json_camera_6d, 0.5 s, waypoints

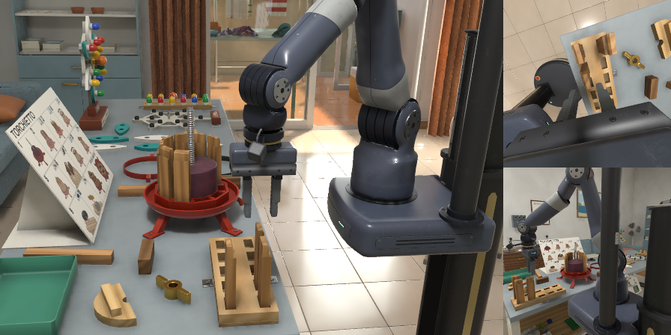R 16 75 978, -3 94 35, -99 2 -15, 36. Base. Camera 587, 2 -94 -35
{"arm": {"position": [0.016, 0.075, 0.978], "rotation": [0.145, 0.351, -0.925, -0.989, 0.024, -0.146], "gripper": 0.036}, "base": [0.000, 0.000, 0.000]}

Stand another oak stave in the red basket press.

{"arm": {"position": [0.017, 0.129, 0.987], "rotation": [0.136, 0.350, -0.927, -0.990, 0.023, -0.137], "gripper": 0.036}, "base": [0.000, 0.000, 0.001]}
